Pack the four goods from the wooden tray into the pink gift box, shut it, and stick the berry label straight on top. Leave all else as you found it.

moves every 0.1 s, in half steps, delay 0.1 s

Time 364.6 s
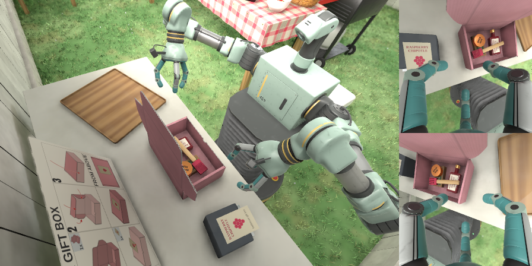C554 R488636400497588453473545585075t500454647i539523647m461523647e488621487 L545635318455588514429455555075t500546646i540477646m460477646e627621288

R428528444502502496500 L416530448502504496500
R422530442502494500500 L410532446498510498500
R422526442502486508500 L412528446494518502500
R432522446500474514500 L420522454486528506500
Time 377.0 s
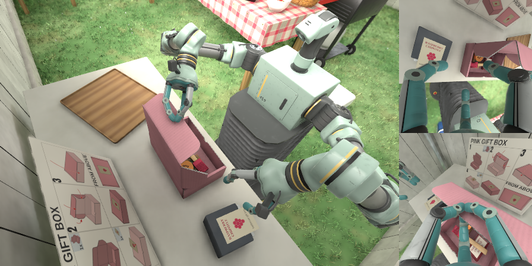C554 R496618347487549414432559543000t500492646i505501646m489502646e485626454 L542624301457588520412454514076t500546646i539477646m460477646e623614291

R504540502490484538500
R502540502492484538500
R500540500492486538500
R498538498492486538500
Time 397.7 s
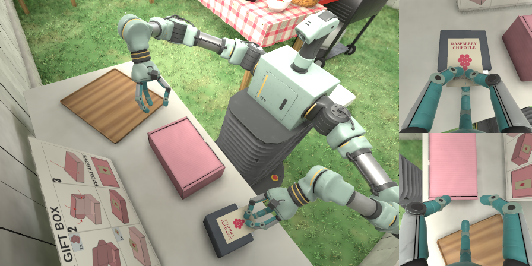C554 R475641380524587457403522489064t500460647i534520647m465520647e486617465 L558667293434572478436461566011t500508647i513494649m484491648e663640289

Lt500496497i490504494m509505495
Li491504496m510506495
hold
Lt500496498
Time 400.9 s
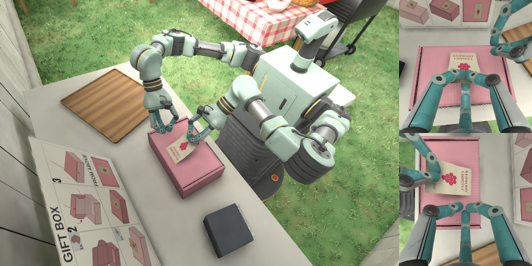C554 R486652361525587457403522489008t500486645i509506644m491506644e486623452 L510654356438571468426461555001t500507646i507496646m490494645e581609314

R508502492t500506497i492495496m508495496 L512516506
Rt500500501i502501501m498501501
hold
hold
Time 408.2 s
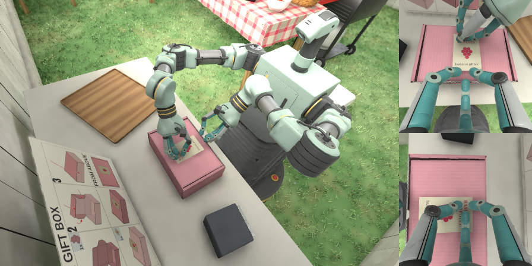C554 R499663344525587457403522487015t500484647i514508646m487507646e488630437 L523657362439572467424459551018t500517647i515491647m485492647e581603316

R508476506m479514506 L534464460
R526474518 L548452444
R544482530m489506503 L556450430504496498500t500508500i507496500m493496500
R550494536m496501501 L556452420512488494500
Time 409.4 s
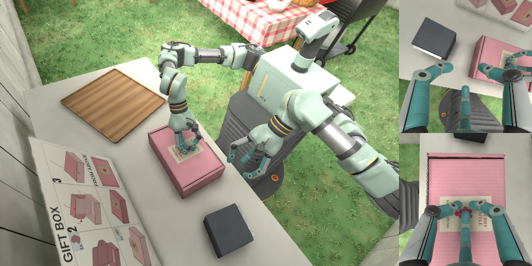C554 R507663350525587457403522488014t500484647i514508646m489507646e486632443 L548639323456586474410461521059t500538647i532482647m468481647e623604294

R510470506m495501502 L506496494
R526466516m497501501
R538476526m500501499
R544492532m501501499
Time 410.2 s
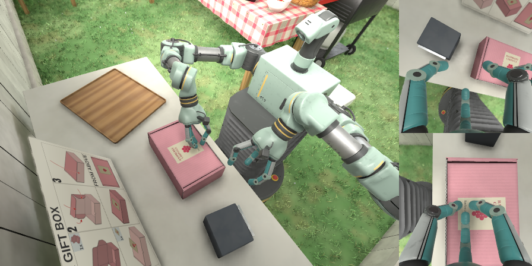C554 R515661355525587457403522488016t500484647i514508646m486508647e486630446 L549639321457586474410461519073t500545647i538477647m462478647e627604293

R500518502
R500510502
R500490502
R502464500m496502501
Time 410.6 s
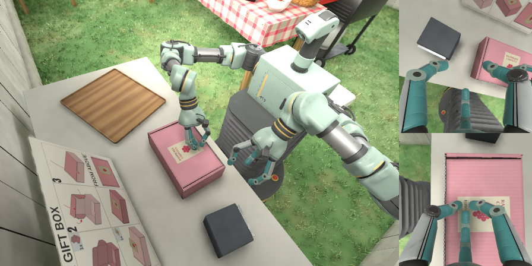C554 R515664356525587457403522488013t500484647i514508646m489506645e485632447 L549639322457586474410461519073t500545647i538477647m462478647e627604293

R496442514500506504500t500496499i503502500m493504501
R488434536500516508500m496503500
R478442562502528512500t500493499i506503500m494504500
R472454576504534516500t500494500i505503500m495503500
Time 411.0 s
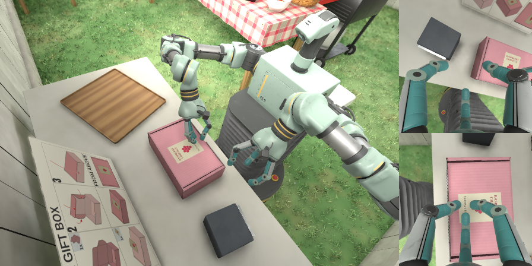C554 R514654359520588456402519494022t500481646i516510646m483510646e486627448 L549639321457586474410461519073t500545647i538477647m462478647e627604293

R468466582504538518500t500492500i507504500m493504500
R468470584504538518500t500494500i506504500m494503500
R468472584504540518500t500493500i507504500m493504500
R468470584504538518500t500493500i507504500m494503500
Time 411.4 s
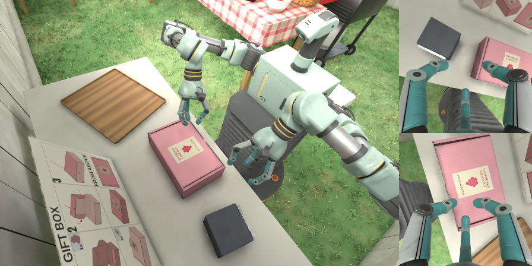C554 R507648374500590456402509518038t500473646i523514646m477514646e486619461 L549639321457586474410461519073t500545647i538477647m462478647e627604293

R468470584504538518500t500492500i507504500m493504500
R468470584504538518500t500493500i507504500m493504500
R468472584504540518500t500493500i506503500m493504500
R468472582504540518500t500493500i507504500m493504500
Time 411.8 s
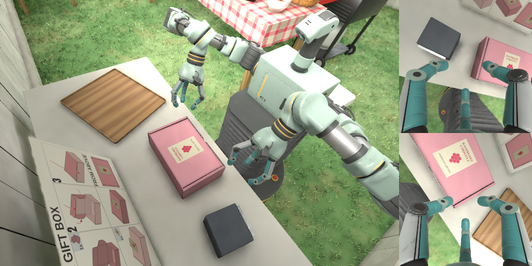C554 R500643389479589460409497541056t500464646i531518646m469518646e488612474 L549639321457586474410461519073t500545647i538477647m462478647e627604293

R472474576504536518500t500493500i507504500m494504500
R476476564504530516500t500494500m495503500
R484484544504520510500
R492490524
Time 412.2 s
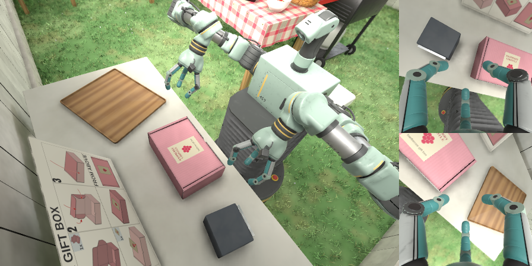C554 R494639403462587468421487560071t500456646i538522646m462522646e492607484 L549639322457586474410461519073t500545647i538477647m462478647e627604293

R498496508502504502500
hold
hold
hold
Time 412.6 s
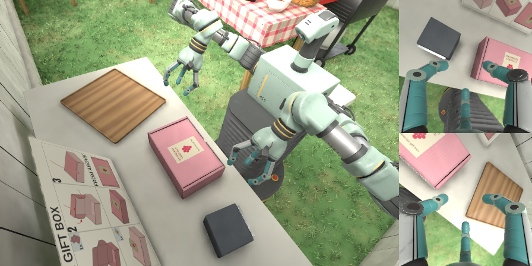C554 R493638405460587470423485562073t500455646i538522646m461522646e493606485 L549639321457586474410461519073t500545647i538477647m462478647e626605293

hold
hold
hold
hold
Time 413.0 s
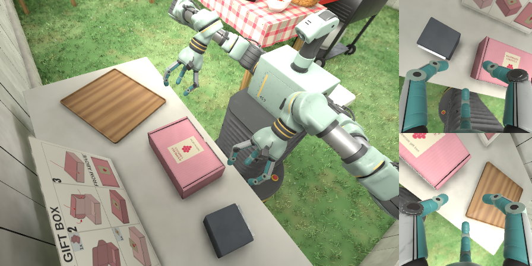C554 R493638405460587470423485562073t500455646i538522646m461522646e493606485 L549639322457586474410461519073t500545647i538477647m462478647e626604293

hold
hold
hold
hold
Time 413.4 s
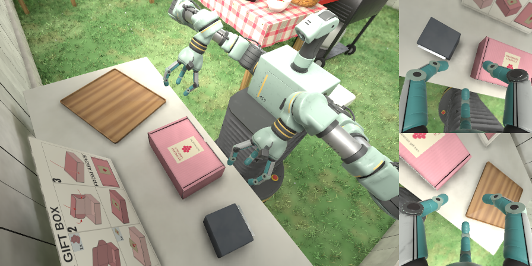C554 R493638405460587470423485562073t500455646i538522646m461522646e493606485 L549639322457586474410461519073t500545647i538477647m462478647e626604293

done
